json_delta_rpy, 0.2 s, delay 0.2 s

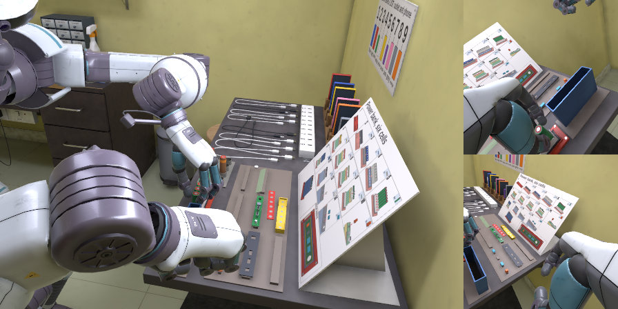R 755 -355 169, -17 25 -95, 85 52 -1, 11, tips 24 36 133, 26 80 135, 9 54 92. L 665 -57 77, 1 -3 -100, -94 35 -2, 18, tips 21 -38 153, 30 -77 155, 5 -76 154. Base. Camera 855 -712 578, -14 86 -50, 98 18 4

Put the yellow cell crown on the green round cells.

{"left": {"position": {"x": 0.0, "y": 0.0, "z": 5.5}, "grip": 0.17}}
